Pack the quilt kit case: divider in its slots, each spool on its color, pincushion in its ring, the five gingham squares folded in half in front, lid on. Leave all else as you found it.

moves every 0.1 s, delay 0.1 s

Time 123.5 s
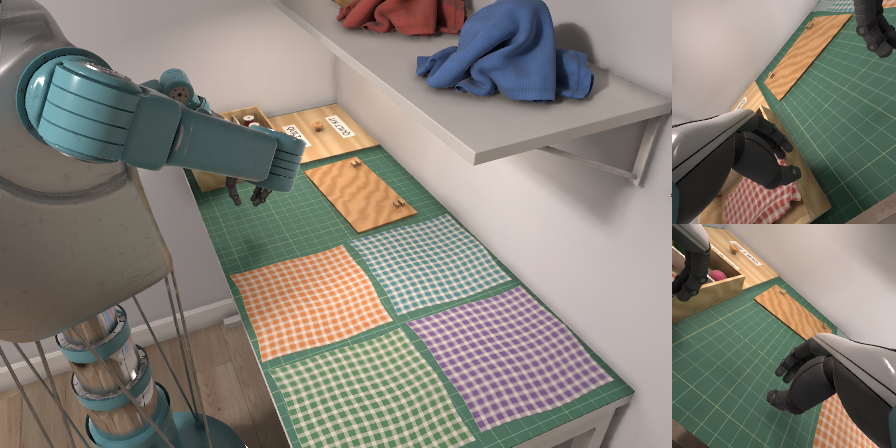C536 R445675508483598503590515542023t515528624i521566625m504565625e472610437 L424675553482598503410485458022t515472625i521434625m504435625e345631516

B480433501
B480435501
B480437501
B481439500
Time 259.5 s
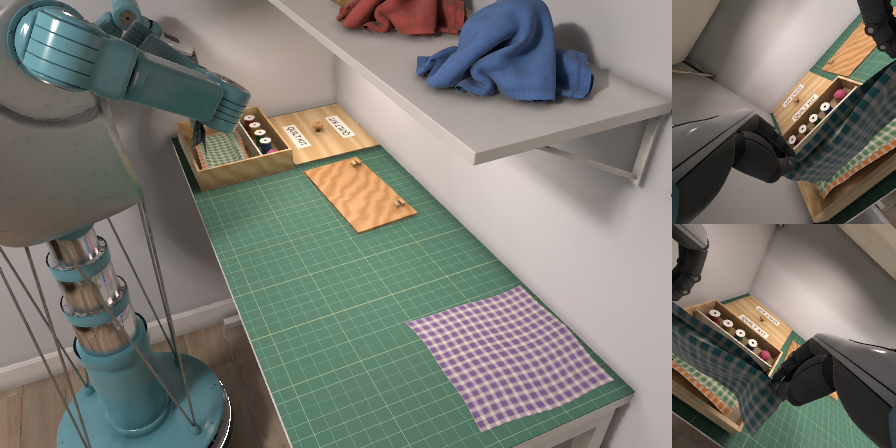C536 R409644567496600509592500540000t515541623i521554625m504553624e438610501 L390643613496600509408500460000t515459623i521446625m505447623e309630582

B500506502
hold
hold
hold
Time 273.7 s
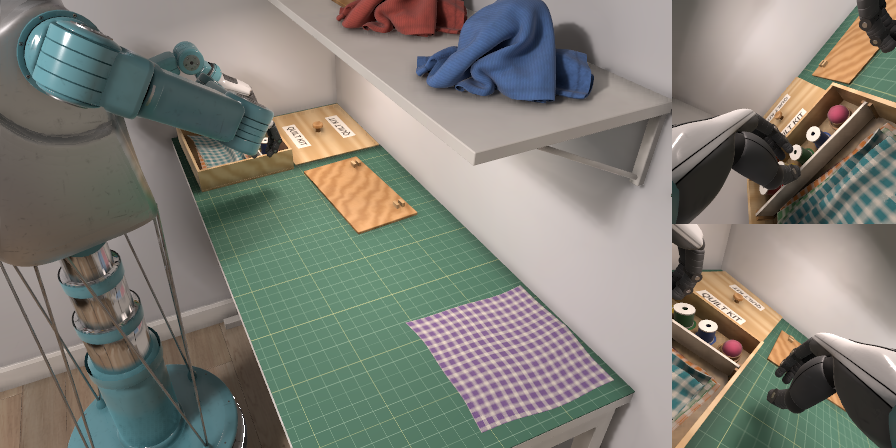C536 R451670555500599511594496534020t515529624i521564626m504564625e456612474 L433670603500599511406504466019t515470624i521436626m504436625e345631561

B499440478
B499436477
B498433477
B498431476
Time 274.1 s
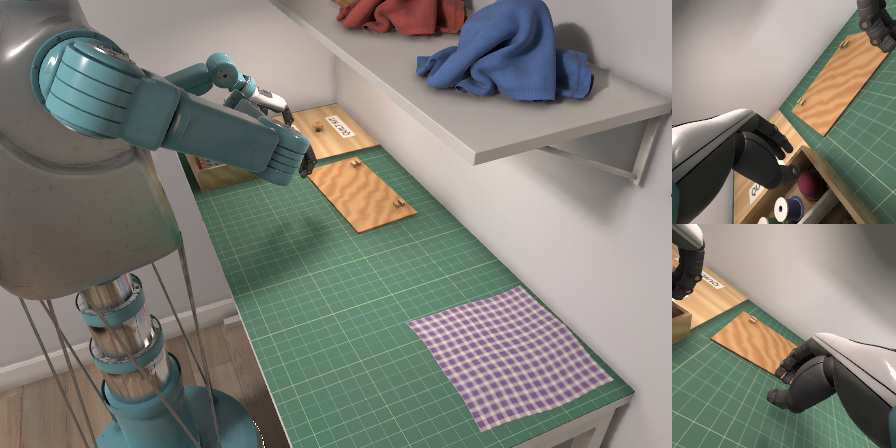C536 R474670527501599511596496528020t515529624i521564626m504564625e473612446 L460670576501599511404504473019t515470624i521436626m504436625e369631541

B498430475
B498429475
B498430475
B498431475
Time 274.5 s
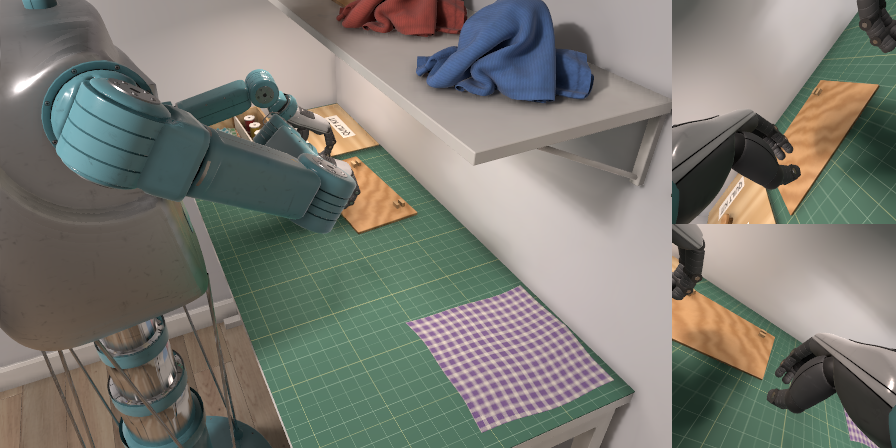C536 R497670493502599511598496520020t515529624i521564626m504564625e490612413 L487670543502599511402504480019t515470624i521436626m504436625e393631516

B498433476
B499435477
B499439478
B499443480
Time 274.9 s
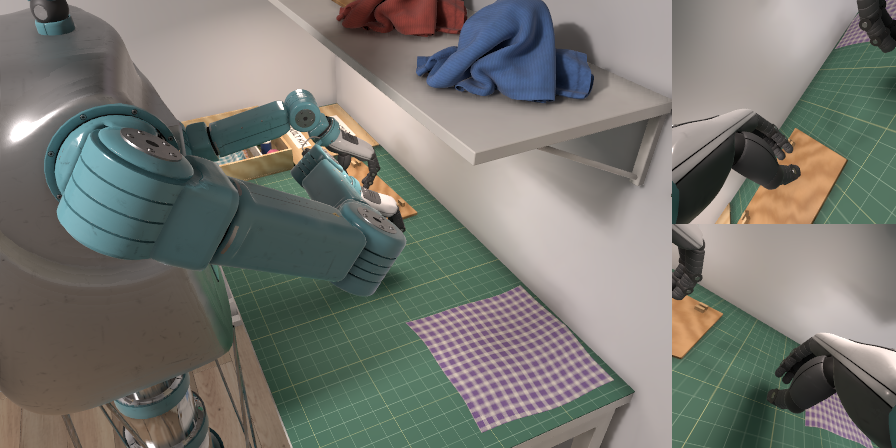C536 R516670461502599511599496513020t515529624i521564626m504564625e504612382 L509670512502599511401504487019t515470624i521436626m504436625e414631491

B499448482
B499454484
B499460486
B499467488
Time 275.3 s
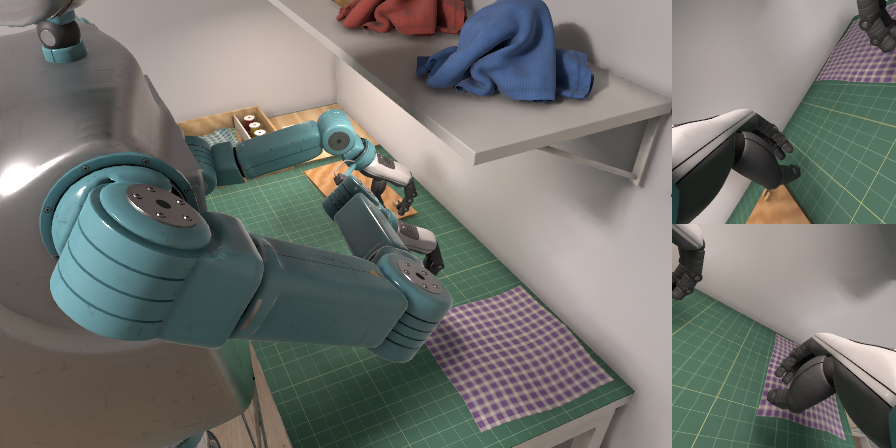C536 R528670437503599511600496508020t515529624i521564626m504564625e512612358 L524670488503599511400504492019t515470624i521436626m504436625e428631472

B500473490
B500480493
B500488496
hold
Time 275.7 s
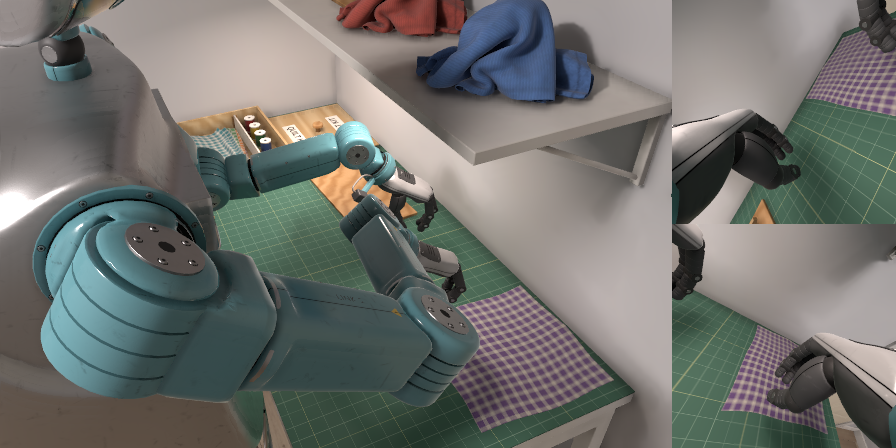C536 R533670426503599511600496506020t515529624i521564626m504564625e515612348 L530670477503599511400504495019t515470624i521436626m504436625e434631464

L499500501
hold
hold
hold
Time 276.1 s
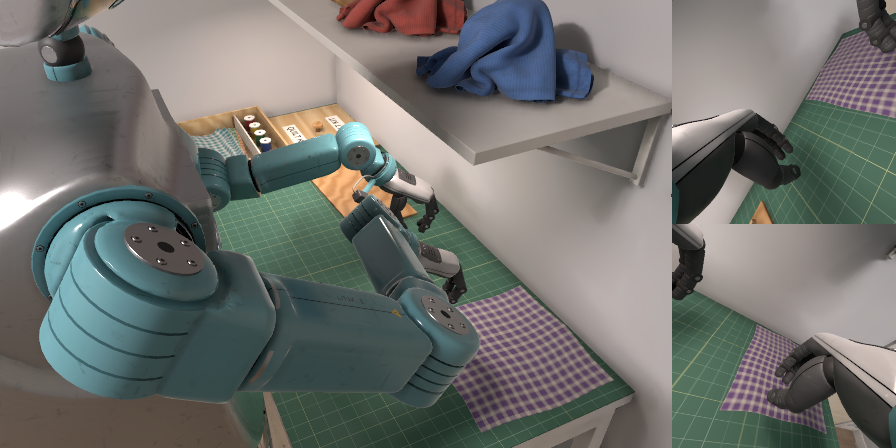C536 R533670427503599510600496506020t515529624i521564626m504564625e515612348 L530670478503599511400504495019t515470624i521436626m504436625e434631464

hold
hold
R506502495499499500500t500498500i500502500m500502500 L504502495499499500500t500503500i500497500m500497500
R514504490499497500500t500492500i500508500m500508500 L509504488499497500500t500508500i500492500m500492500
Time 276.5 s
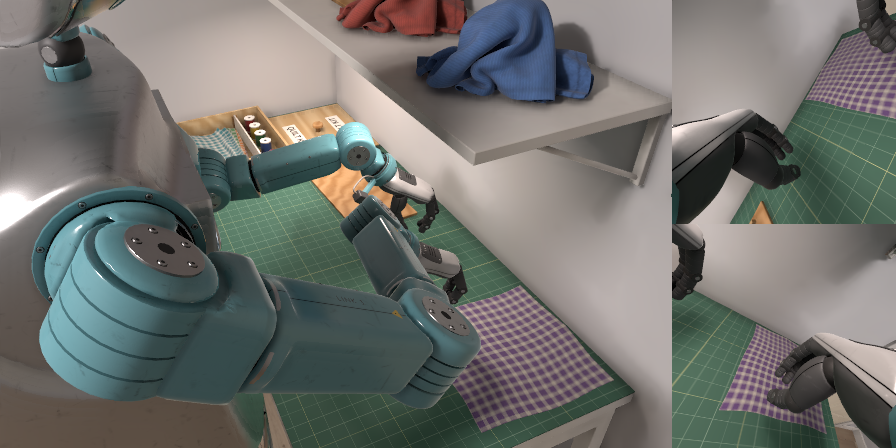C536 R534671426503599510600496506021t515529624i521565626m504565625e515612347 L531671477503599510400504494020t515471624i521435626m504435625e434631463

R521506485499495500500t500487500i500513500m500513500 L513505482499495500500t500513500i500487500m500487500
R524507482499494500500i500512500m500512500 L515506479498494500500t500512500i500489500m500489500
R527507480498494500500t500493500i500507500 L516507478498494500500
R528507479498494501500 L517508476498494500500t500503500e515498492
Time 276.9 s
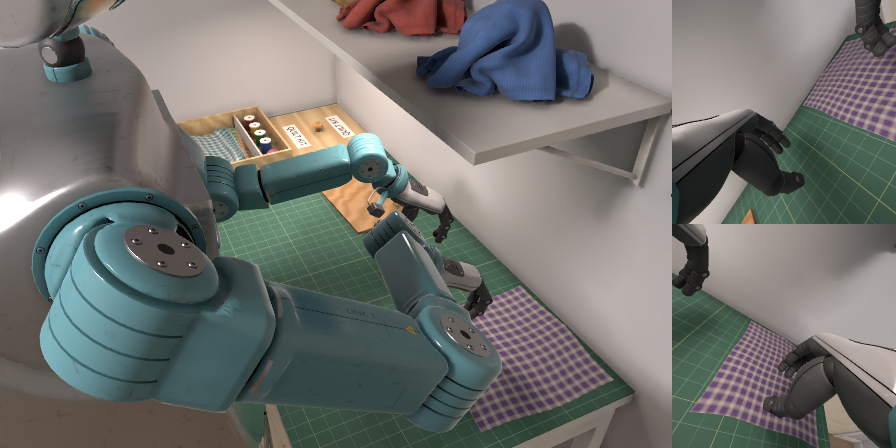C536 R543673418502600508599496514046t515517624i521578626m504578626e519611339 L536673468502600508401503486046t515484624i521422626m504422625e440632456

R529508479498494501500 L518508476498494500500e515494499
R529508479498494500500 L518508477498494500500e516492501
R528508479498494500500 L517508476498494500500e518492499
R528508478498494500500 L517508476498494500500e519492497
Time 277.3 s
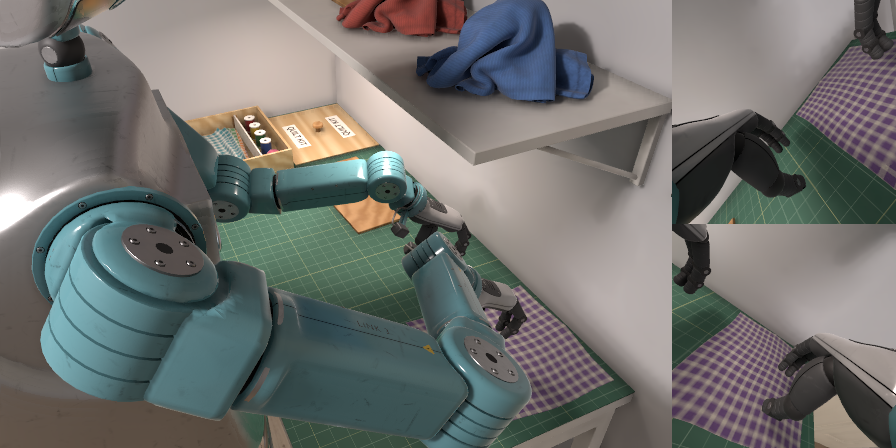C536 R555677409501600505597498523048t515515625i521578626m504579626e523609330 L543677458501600505403502477048t515485624i521422626m504422625e446630456

R528508478498494500500 L517508476497493500500e520493490
R528508479498494500500 L517508476497493500500
R527507480498494500500 L516507477498494500500
R524507482498494500500e506493490 L515507480498495500500
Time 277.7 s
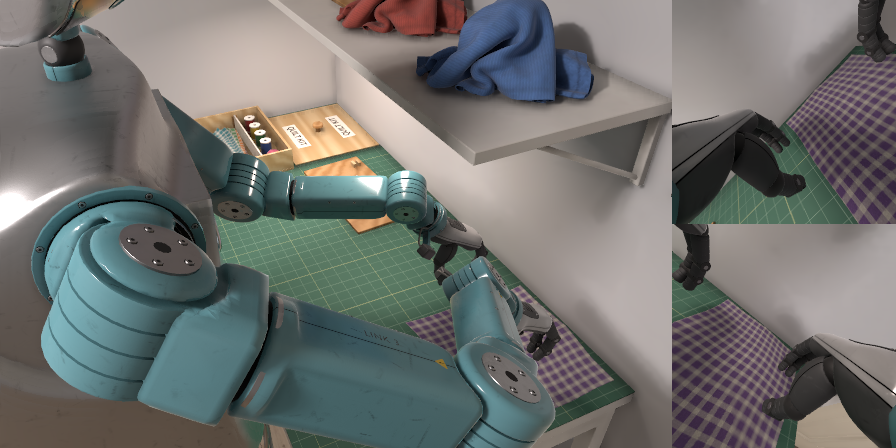C536 R566680399500600502595499532048t515515625i521578626m504579626e525606324 L550680447500600501405501468048t515485624i521422626m504422625e454627449

R520506486499496500500 L512505484499496500500
R515504489499497500500 L509504488499497500500
R508502494 L505502493
hold
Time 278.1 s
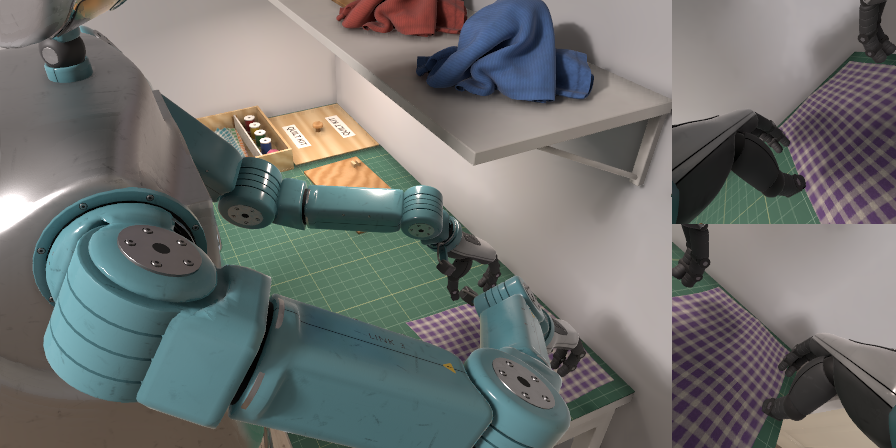C536 R572682394500600500593500537048t515515625i521578626m504579626e527605322 L554682442500600500407500464048t515485624i521422626m504422625e459625444

R500500500
hold
hold
R498508498 L499508499
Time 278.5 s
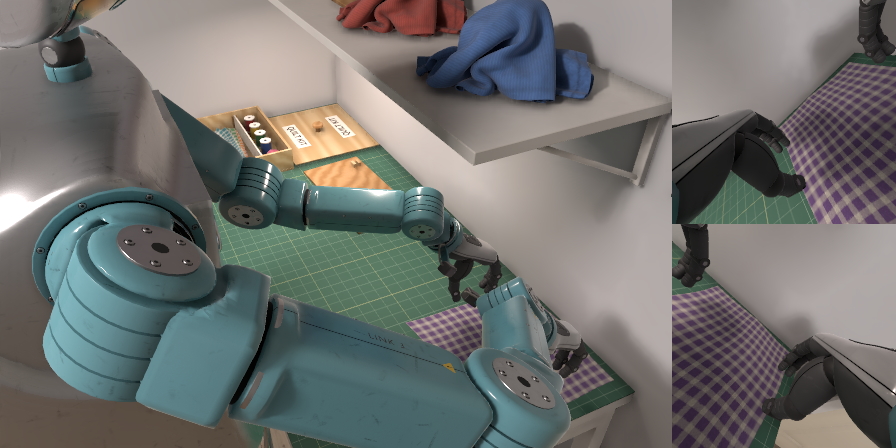C536 R572682394500600500593500536048t515515625i521578626m504579626e527605322 L554682442500600500407500464048t515485624i521422626m504422625e459626444

R497516497 L499516498
R497521497 L499522498e503498498
R499521497 L499521498e505496501
R499518499 L499518499e504496502
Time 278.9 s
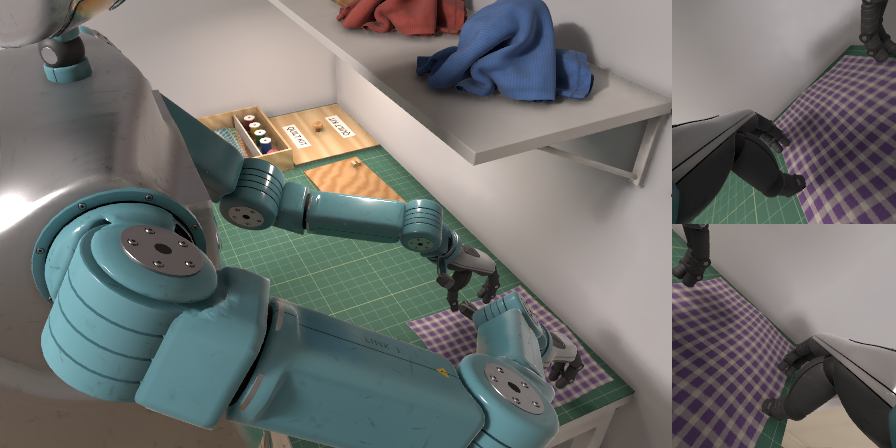C536 R571690393500600500593500536048t515515625i521578626m504579626e524608323 L553690441500600500407500464048t515485624i521422626m504422625e460625443

R500513500 L499513500e504497501
R499507500 L500506501
hold
hold
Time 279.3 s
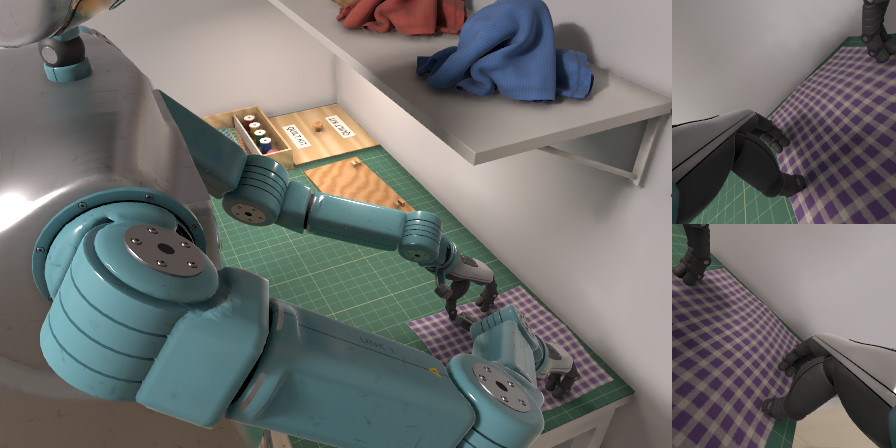C536 R571693393500600500593500536048t515515625i521578626m504579626e523610325 L553693441500600500407500464048t515485624i521422626m504422625e461624443

hold
L500501500
R501501500 L500502500
R501502500
R500503500 L500502500
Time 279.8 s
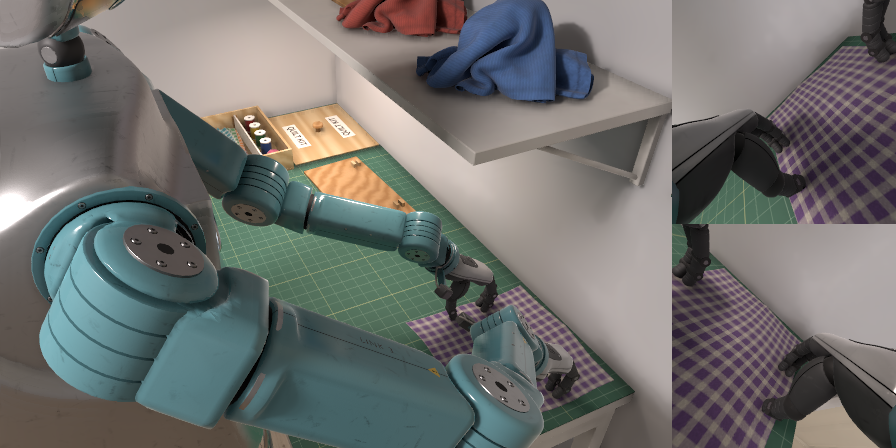C536 R571693393500600500593500536048t515515625i521578626m504578625e523610325 L553693441500600500407500464048t515485624i521422626m504422625e461624443

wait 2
Rt500504500i500497500m500497500 Lt500496500i500503500m500503500
R499502499t500510500i500491500m500492500 L499502499t500491500i500509500m500508500
R497502499t500503500i500498500m500499500 L497502499t500497500i500502500m500501500
R497502498t501509499i500495499m500498499 L496502498t500492499i500505499m500502499
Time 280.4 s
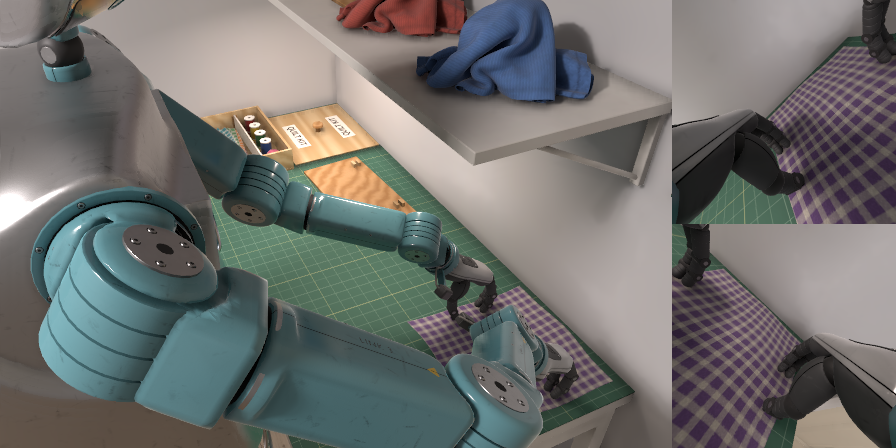C536 R571693393500600500593500536039t515519625i521573626m504574625e523610324 L553693441501600500407501464038t515479624i521426626m504427625e460624443

R497502498t501513497i500492498m500497499 L496503499t501488498i500508498m500504499
R497502498t501514497i500490498m500495499 L496502499t501487498i500510498
R497502499 L497502499
R497501499t500506499i500496499m500496499 L497501499t500493499i499506500m500504500
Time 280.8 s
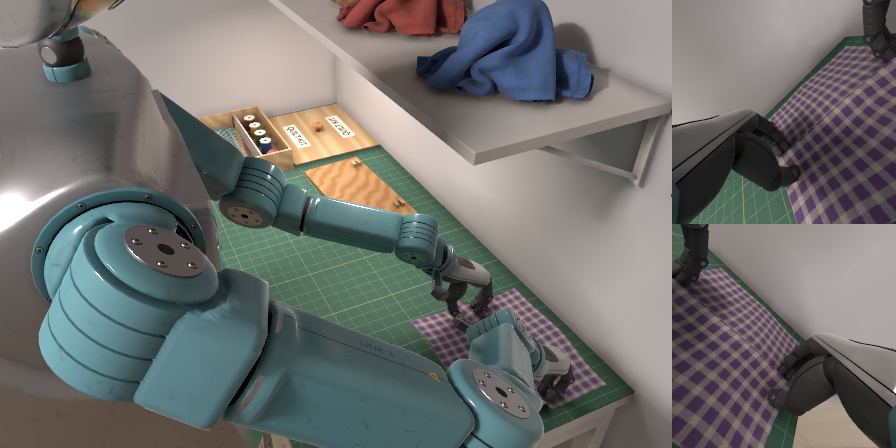C536 R570693393500600500593500536021t516532622i521565624m504571624e523610323 L552694440501600500407500464020t516467622i521434624m504430624e459625443

R497501499t500504500i500497500m500496500 L497502499i499504500m500505500
R498501499t500503500i500497500m500496500 Lt500496499i500504499
R501500500t499492503i500504502m500499502 L500500500t500496499i500504499m500505499
Rt499496502i500502501m500501501 Li500504499
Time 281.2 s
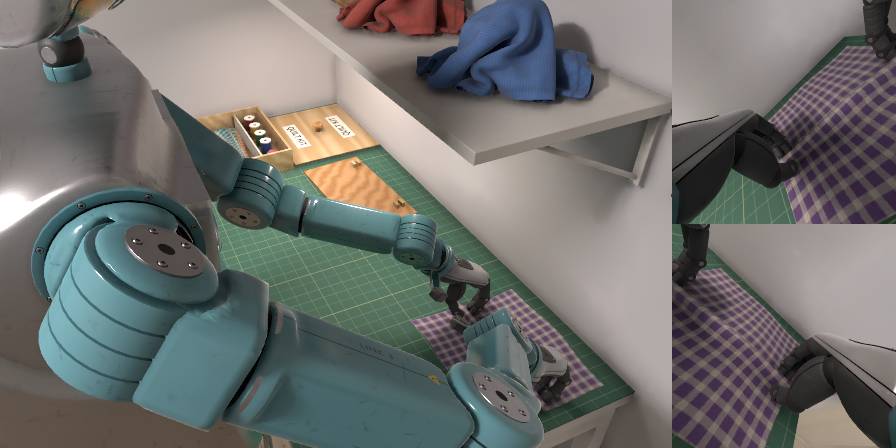C536 R569693392500600500593500536016t516534622i521563624m504567624e523611323 L551694440500600500407500464011t516463622i521439623m504434624e459626443

Rt500502500i500498500m500499500 Lt500497500i500503500
Rt501510497i500493498m500497499 Lt500497500i500503500m500502500
Rt501510497 Lm500502500
Rt500504499i500498500m500498500 Lt500499500i500502500m500502501
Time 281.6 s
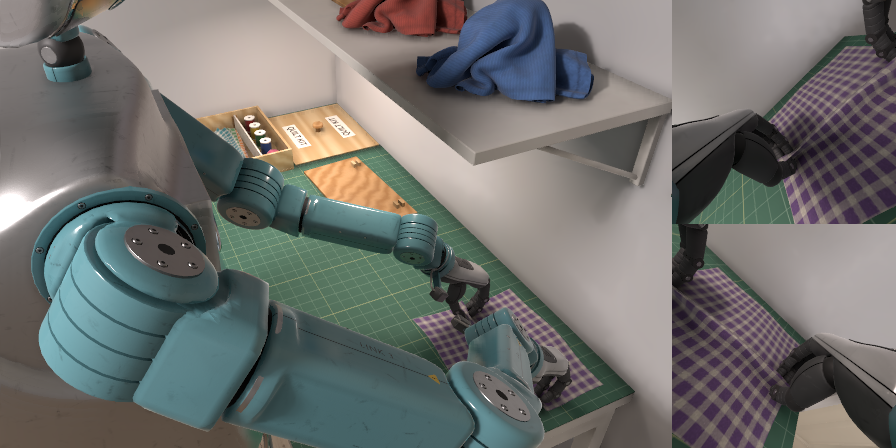C536 R569694392500600500593500536007t516539621i521559623m504565624e523611323 L551694440500600500407500464007t516461622i521440624m504438624e459626443

Rt499498501i500501501
Rt499495502i500502501m500500501 Lt500502501i500501501m500500501
Ri500502501 Lt500503501i500500501
Rt500496502
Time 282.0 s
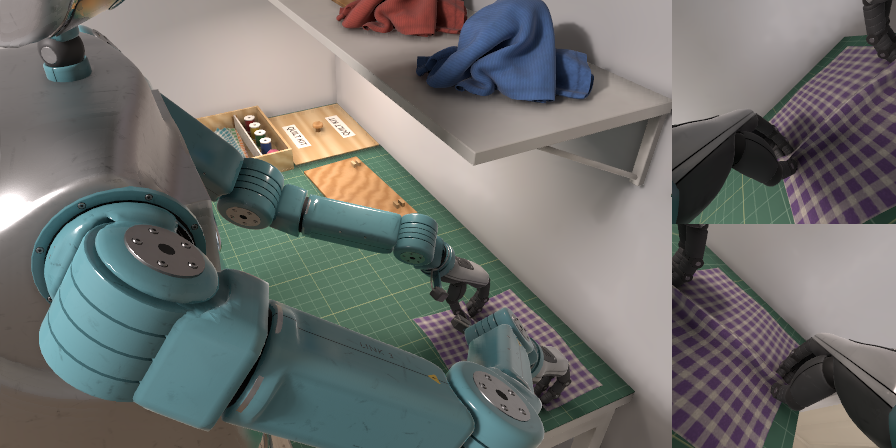C536 R569693392500600500593500536011t515536623i521561624m504565625e523611323 L551693440500600500407500464009t516464623i521441625m504438625e459626443

hold
Rt500498501 Lt500502501
Li500499500
R500500500 L500500500
R500498500 L501498500
R500497500 L501497500
R501496501t500498500 L501495501t500501500
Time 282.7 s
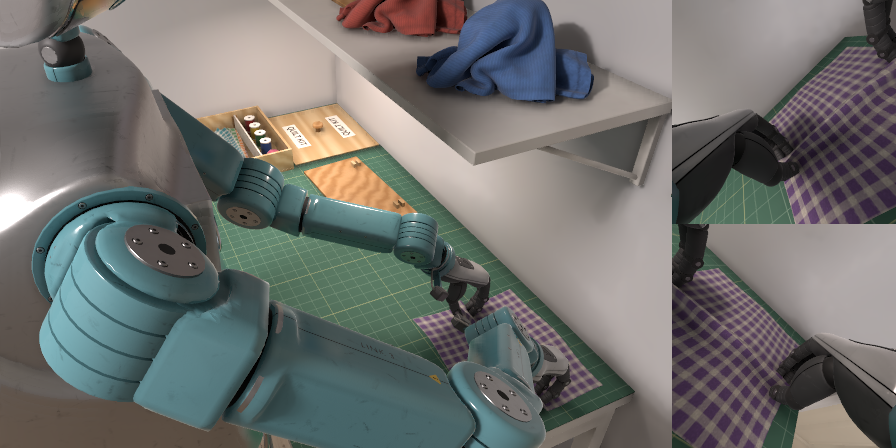C536 R569693392500600500593500536013t515534624i521561625m504565625e523610323 L551693440500600500407500464012t516466624i521440625m504438625e459625444

R501497500t500492500i500506500m500503500 Lt500507500i500493500m500495500
L500498500t500508500
R500499500
hold
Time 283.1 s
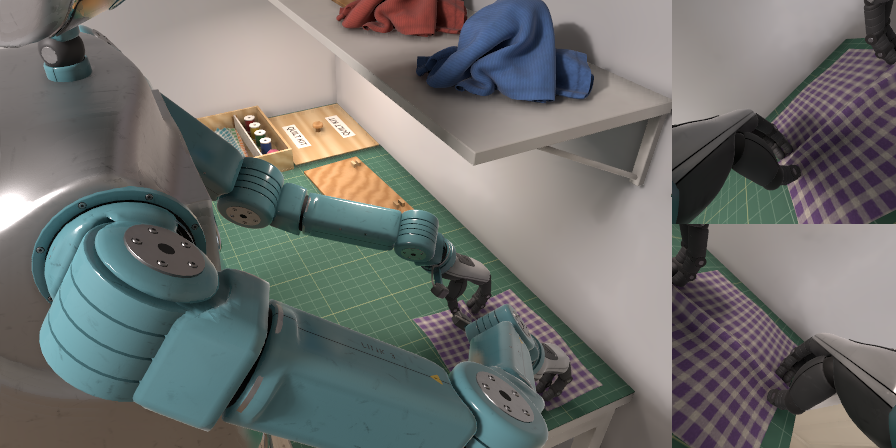C536 R569692392500600500593500536025t515527624i521566625m504567625e523610322 L551692440500600500407500464024t515473624i521434625m504434625e458626444

hold
R503500501t500496500i500504500m500503500 L503500501t500503500i500497500m500496500
R505500503t500491500i500509500m500509500 L505500502t500508500i500491500m500491500
R506500504 L506500503t500508500m500491500
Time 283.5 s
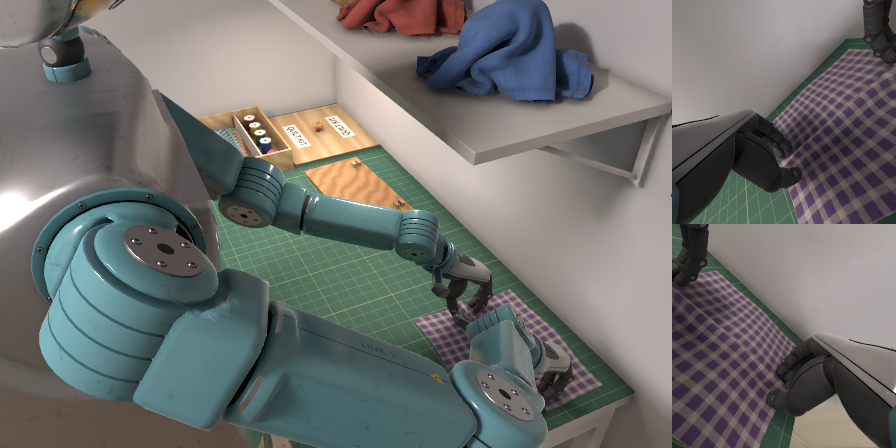C536 R570692393500600500593500536032t515523624i521571625m504571625e523610323 L552692441500600500407500464032t515476624i521430625m504430625e460625444

R506500503 L506501503
R505502502 L505503502
R503504502 L503504501
R501504501 L501503501
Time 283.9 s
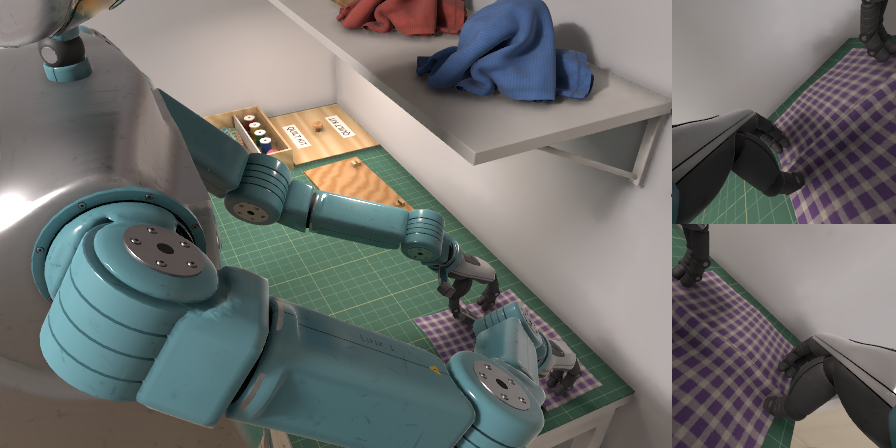C536 R573693394500600500593500536043t515518624i521576625m504576625e523610326 L554693441500600500407500464043t515482624i521424625m504424625e462623443

hold
hold
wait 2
R500501500 L500501500
R500502500 L500502500
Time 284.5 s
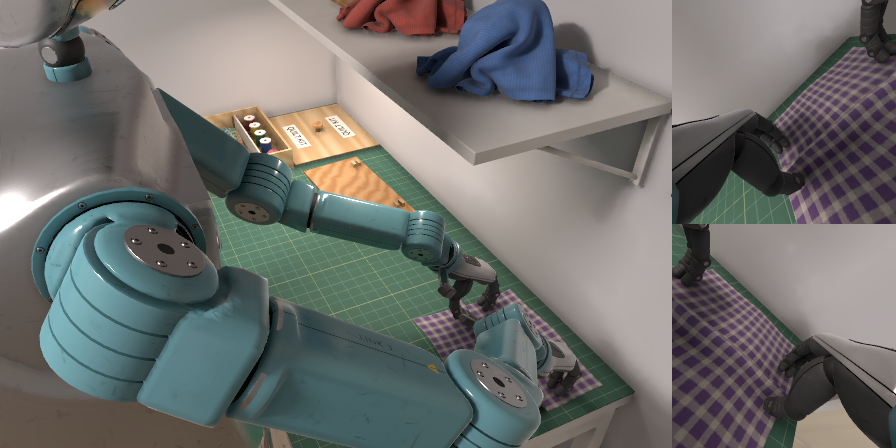C536 R573693394500600500593500536043t515518624i521576625m504576625e523610326 L554693442500600500407500464043t515482624i521424625m504424625e462623442

R500502500
R500502500
Rt500499501 L500502500t500501501i500499501
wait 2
L499502500
Lt500501500i501498500
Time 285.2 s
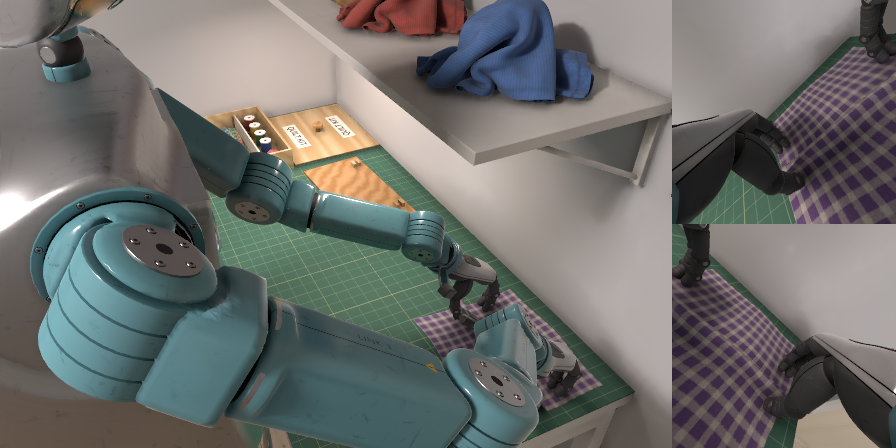C536 R573693394500600500593500536044t515518625i521576625m504576625e523610326 L554693442500600500407500464043t515482625i521424626m504424625e463622442

hold
R499503499t500503500i500498501m500498501 Lt500497500i500503500m500502501
Rt500509500i500493501m500492501 L499502500t500491500i500510500m500508501
R498502498t500512500i500489500m500488500 L498502499t500488500i500513500m500512500
Rt500512500i500489500m500487500 L497502499t500494500i500506500m500506500
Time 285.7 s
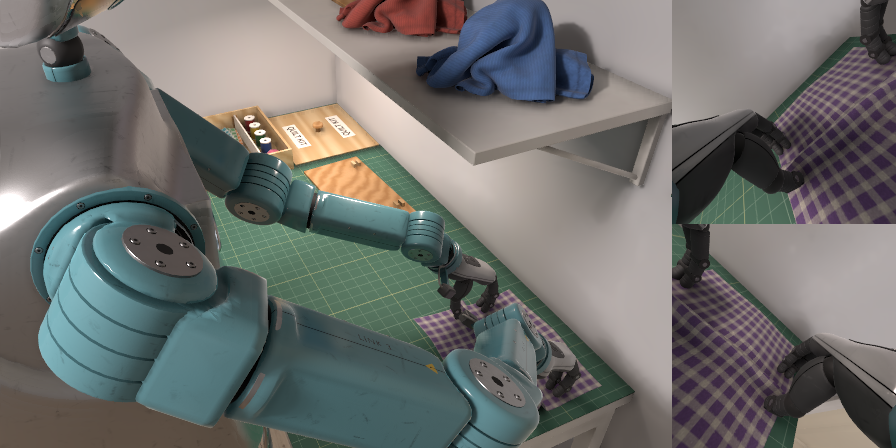C536 R572693394500600500593500537032t515524625i521570626m504571626e523610326 L554693441501600500407500464030t515476625i521431626m504430626e462623442

R498502498t501506499i500496499m500497499 L497503499t501493498i500505498m500503499
R499503498t501512497i500493498m500497498 L497503500t501488497i499508498m500503499
R499502499t502516495i500491497m500496498 L497502500t501486496i499510497m500505498
R498502499t501514496 L497502499
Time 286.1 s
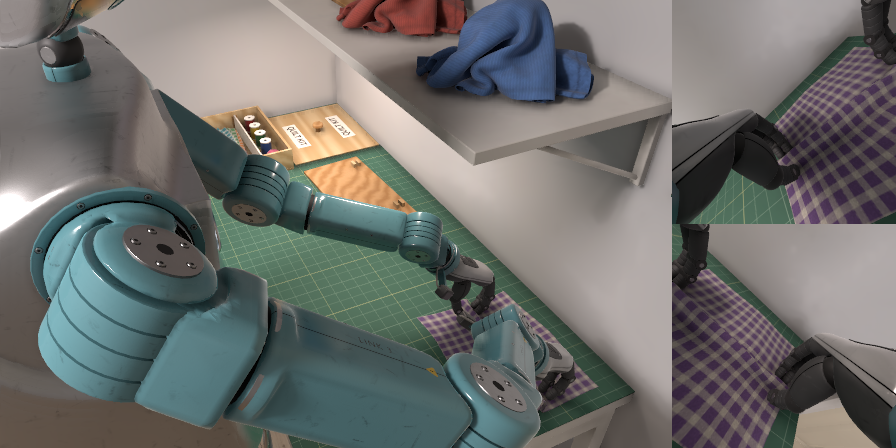C536 R571693394500600500593500536012t516535623i521560624m504563624e523610325 L553694441500600500407500464012t516464622i521439624m504436624e461624443

R500500500t500495501i500503501m500501501 L500500500i500504499
Rt499492502i500505502m500502501
Rt500498501i500502501m500500501 Lt500498500i500502500m500501500
Rt501508498i500495499m500497499 Li500502500
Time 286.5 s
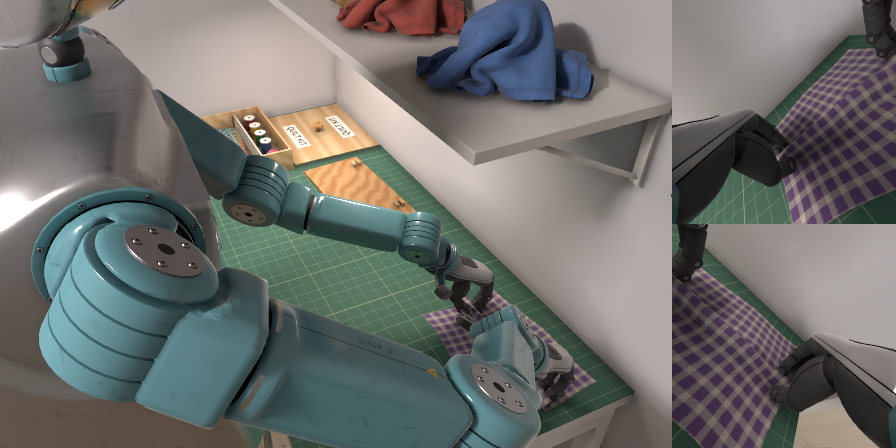C536 R571693394500600500593500536013t515534623i521561624m504563625e523611325 L553694441500600500407500464004t516459621i521443623m504438623e461624443

Rt501510497i500494498 Lt500498500m500502501
Rt500507498m500497499 Li500502500
Rt500501500i500499500m500499500
Rt499498501i500501501m500500501 Lt500501501i500501500
Rt499497502i500502501m500501501 Lt500503501i500500501
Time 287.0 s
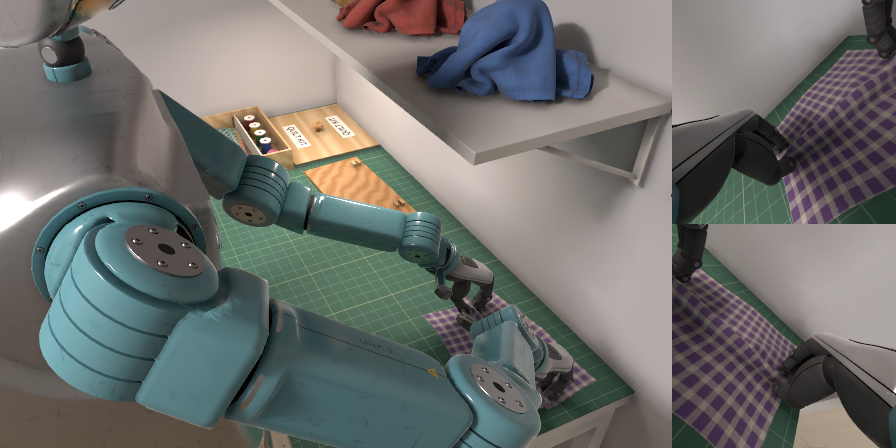C536 R571693394500600500593500536002t516541621i521556623m504560624e523611325 L553693441500600500407500464002t516459621i521443624m504440624e461624443

Rt499496502 Lt500504502i500499501
hold
hold
Rt500498501i500501501 Lt500501501m500500501
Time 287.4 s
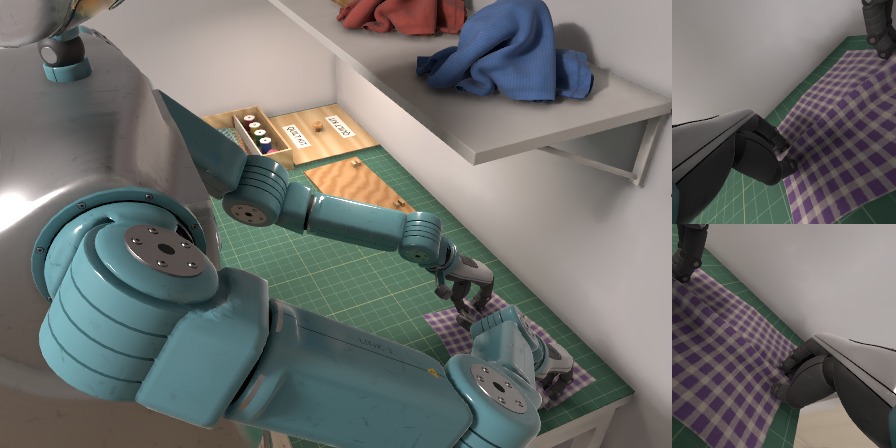C536 R571693394500600500593500536007t515537623i521558624m504560625e523611325 L553693441500600500407500464006t516463623i521443625m504440624e461624443

Lt500501501
hold
Lm500501500
Rt500501499i500498499m500499500 Lt500498499i500501500m500502500
Rt501506498i500495499m500497500 Lt500493498i500505499m500503499
Rt501511496i500492498m500495499 Lt501488496i500508498m500505499
Rt501512496i500493498 Lt501488495i500508497m500505498
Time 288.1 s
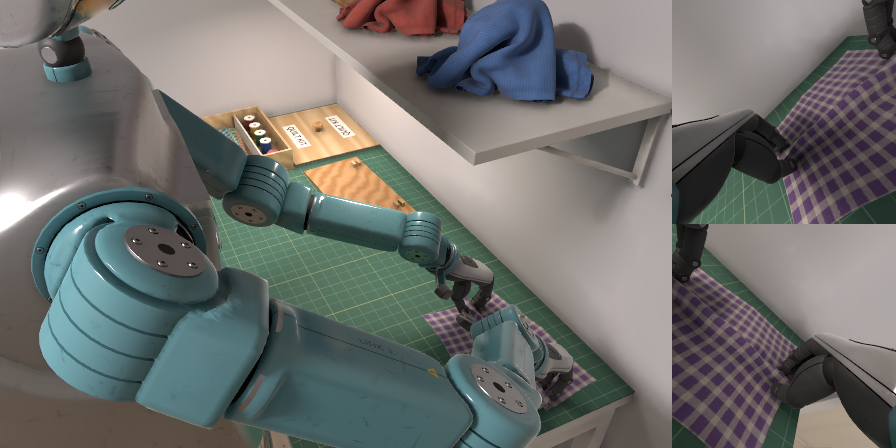C536 R571693393500600500593500536001t516541622i521555624m504558624e523611325 L553693441500600500407500464001t516460623i521445625m504443624e461624443

Ri499494498m500497499 L500500500t501488496i500508497
Rt501509497
Rt501510497m500497499
Ri500493497 Li499509497
Ri500492497 Lm501503499
Rt501510496m500497499
Lm500504499
Lt501487495
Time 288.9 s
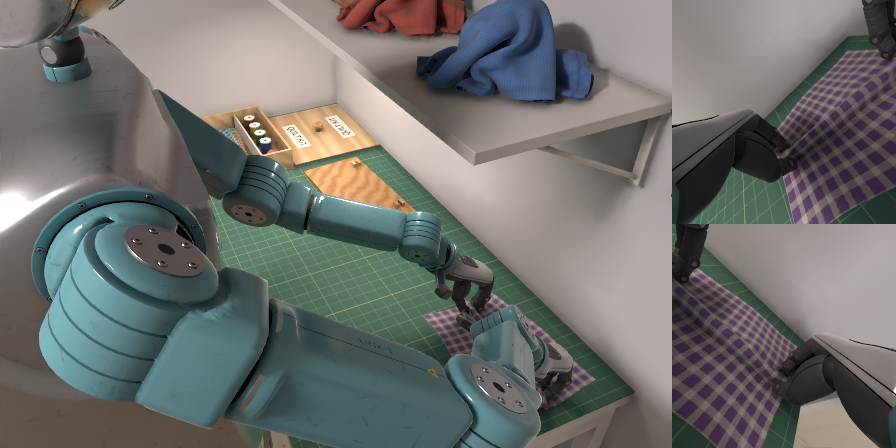C536 R571693394500600500593500536000t516542623i521555625m504555624e523611325 L553693441500600500407500464000t516460623i521445625m504445624e461624443

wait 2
R500496500 L500496500
R500490500 L500491500
R500484500 L499485499
R499481500 L499481499
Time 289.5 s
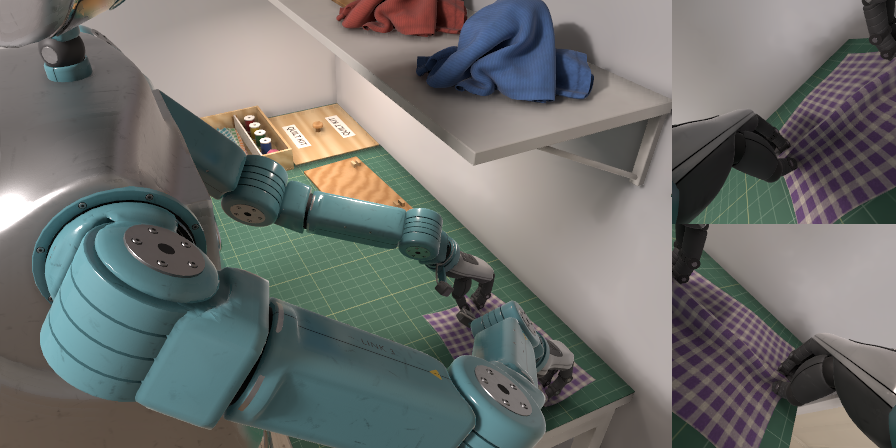C536 R571690393500600500593500536000t515542623i521555625m504555624e524609323 L553690441500600500407500464000t516460623i521445625m504445624e460625444

R499480500 L499480500
R499481500 L500480500
R499487500499499501500 L500486499
R500494500 L500494500
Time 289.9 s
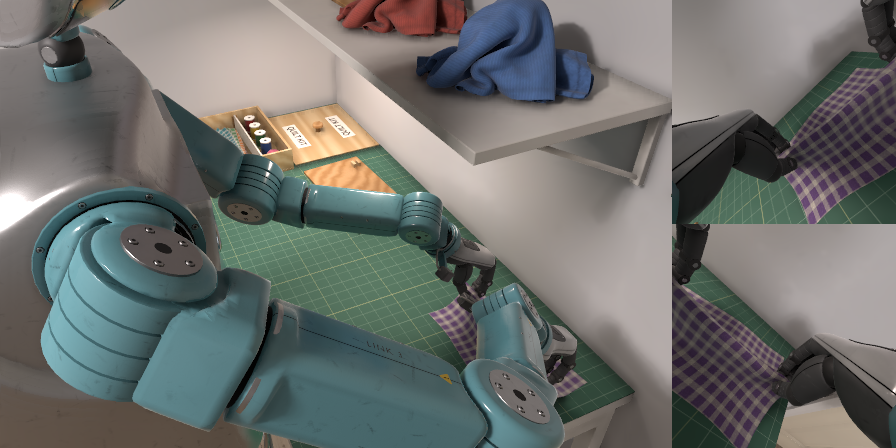C536 R571682393500600500593500537000t515542623i521555625m504555624e526606320 L553682441500600500407500464000t516460623i521445625m504445624e458625446

hold
hold
hold
R495493499 L495493499
R489485498 L491485498
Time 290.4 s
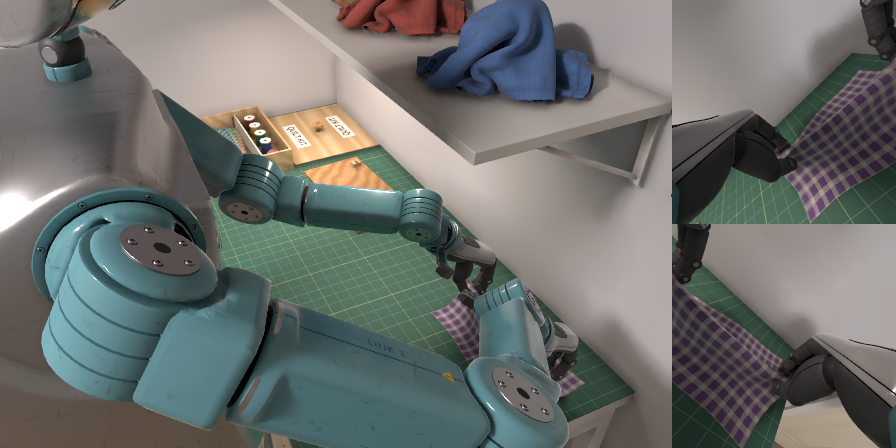C536 R571682393499600499593501537000t515542623i521555625m504555624e526606319 L553682441500600500407500464000t516460623i521445625m504445624e458626447

R485479497e505491487 L487479497
R483476497501501499500e506490487 L485476497
R481475497 L483476498500499501500
R478476498 L482477499
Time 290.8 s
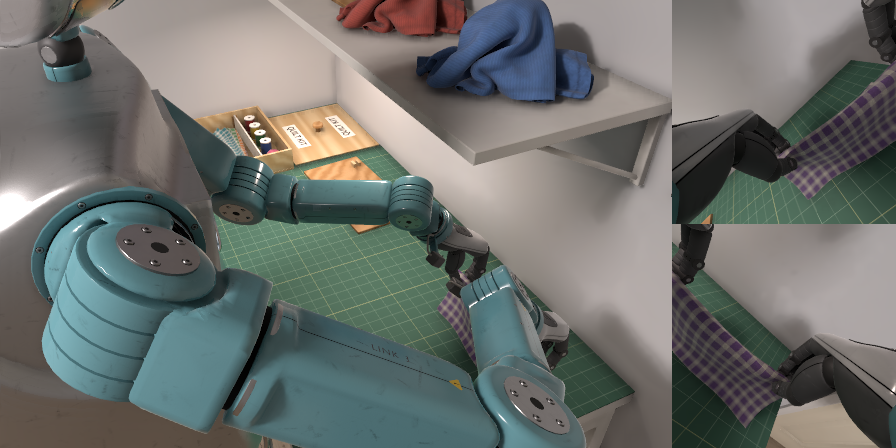C536 R564673393501600501593499537000t515542623i521555625m504555624e528602313 L547673440501600500407500464000t516460623i521445625m504445624e452628450

R476478501500501501500 L481478502500501501500e487502513
R474481504500503501500 L479481506501503501500e486499520
R472486508501506501500 L479486509502506501500e484498523
R471490510503509501500 L479490511503509501500
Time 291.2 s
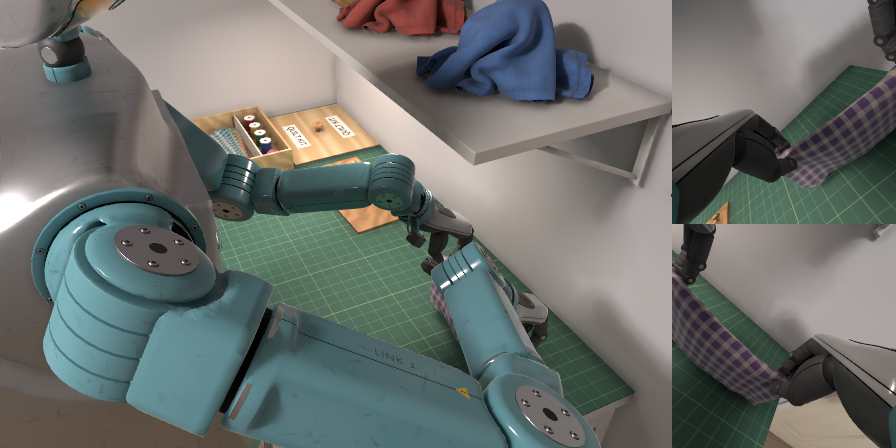C536 R554664394500600501594499534000t515542623i521555625m504555624e528601313 L538664442500600501406500466000t516460623i521445625m504445624e446629458

R471493511503510501500 L480492512503510501500i499510496
R470494512502509501500 L480493513502509501500
R470495512502509501500 L480494514502509501500
R470495512503509501500 L480494514502509501500
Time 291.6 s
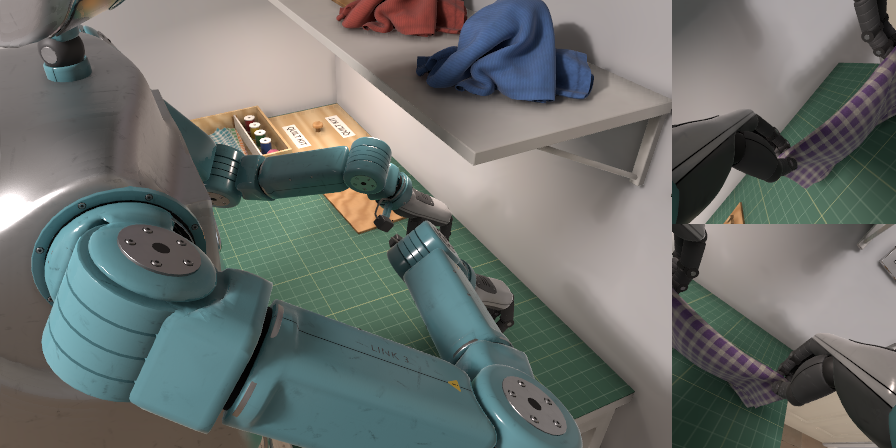C536 R542661399500600505598499520000t516542623i521555625m504555624e526606320 L530660447500600505402501479000t516460623i521445625m504445624e439628466

R470494512503510501500 L480494514503510502500
R470492512503510501500e492508523 L479492514503510501500
R471491511502507500500 L479490515502507501500
R472489511500503500500 L479488514
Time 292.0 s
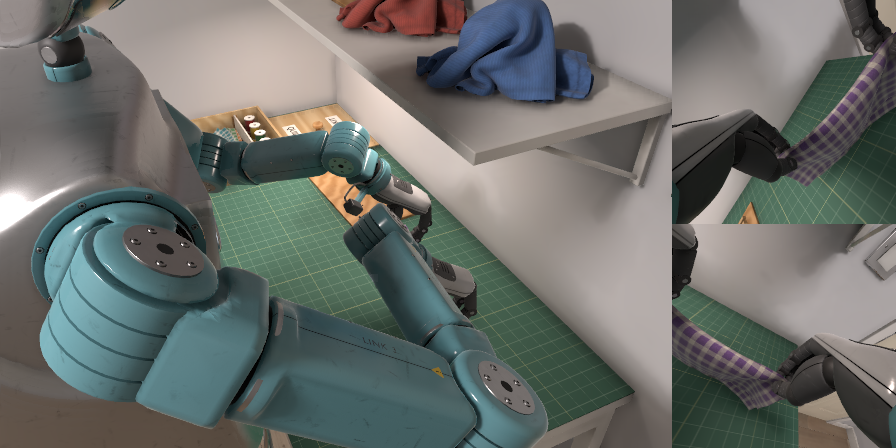C536 R529658405500599510600500507000t516542623i521555625m504555624e523610328 L522657454500600510400500493000t516460623i520445625m504445624e430625475

R472487511 L480486513500501501500
R473484511 L481485512
R475484510500500500500 L482485511
R478485509 L483485510500500500500
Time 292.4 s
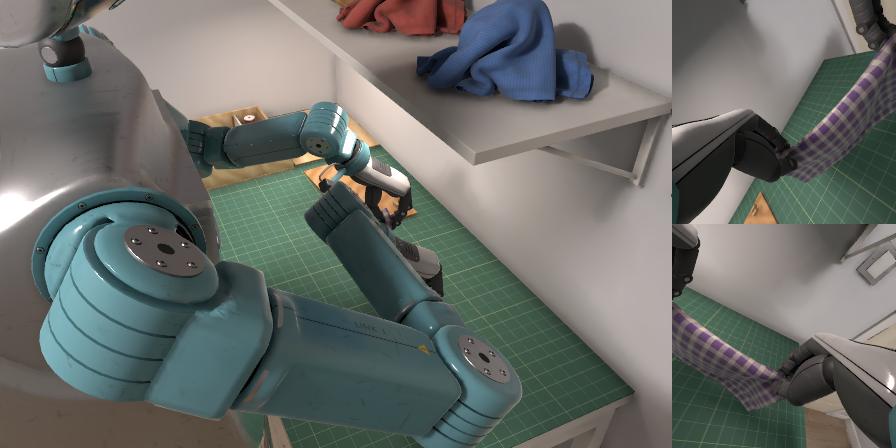C536 R518652410500599510600500505000t516542623i521555625m504555624e520611337 L513651460499599510400500494000t516460623i520445625m504445624e424622480

R482487508 L486487508
R486490506 L490491506
R493495503e499497508 L495495504
R498499501
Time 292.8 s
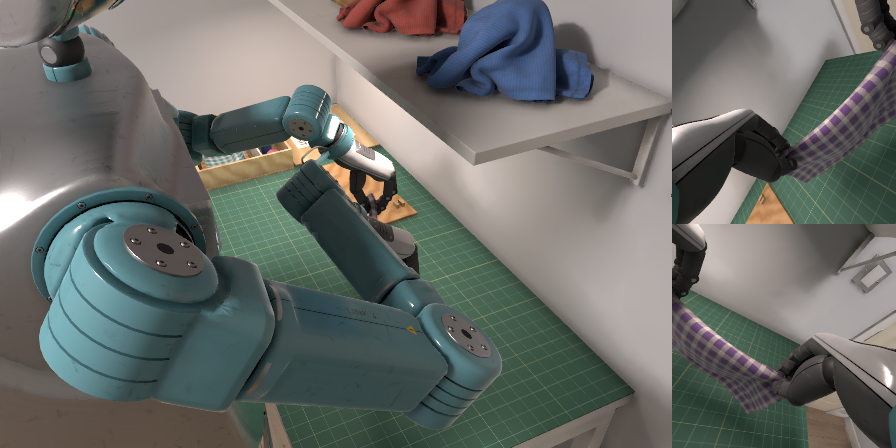C536 R511647413500599510600500505000t516542623i521555625m504555624e518610343 L508647463500599510400500494000t516460623i520445625m504445624e420620484

R500500500 L500500500
hold
hold
hold
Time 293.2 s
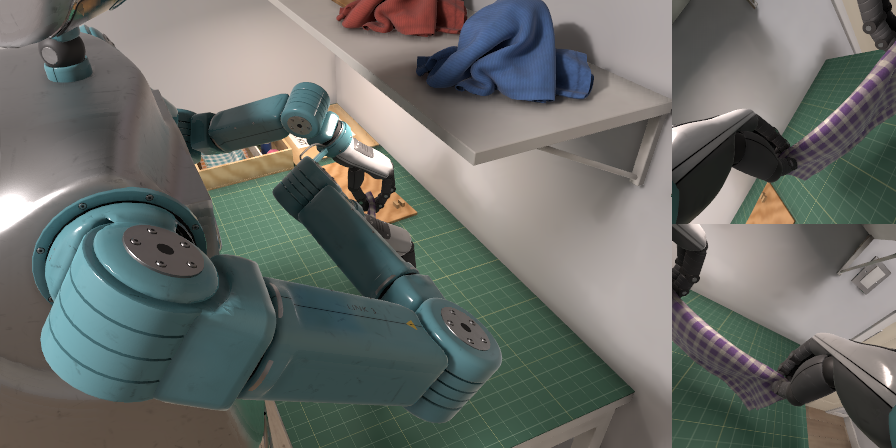C536 R511647413500599510600500505000t516542623i521555625m504555624e519610343 L508646463499599510400500494000t516460623i520445625m504445624e420620484

hold
hold
hold
hold
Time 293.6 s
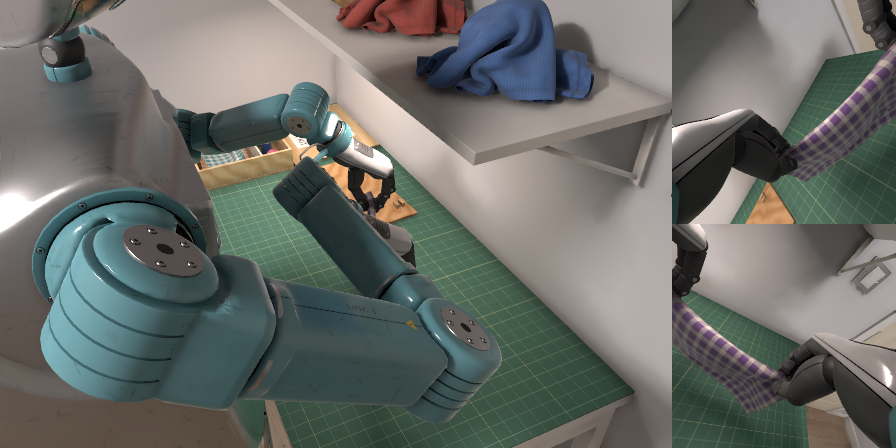C536 R511647413500599510600500505000t516542623i521555625m504555624e519610343 L508646463499599510400500494000t516460623i520445625m504445624e420620484

hold
hold
hold
hold
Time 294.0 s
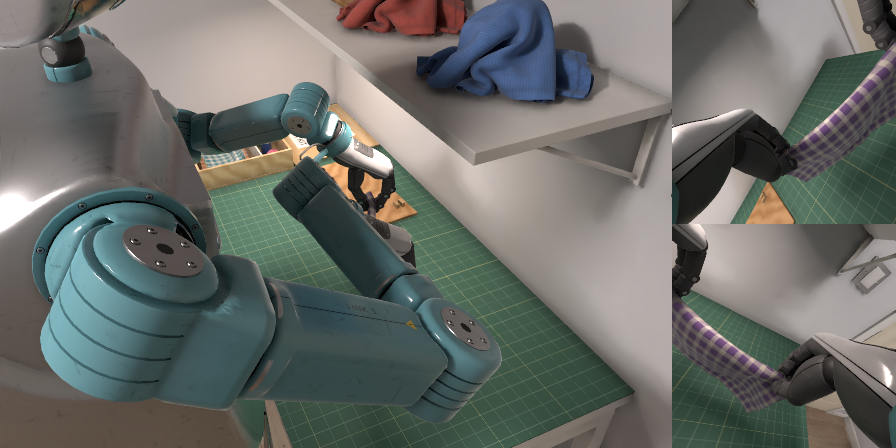C536 R511647413500599510600500505000t516542623i521555625m504555624e519610343 L508646463499599510400500494000t516460623i520445625m504445624e420620484

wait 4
Le500508492
Le501517481
Le503522474
Le504522472
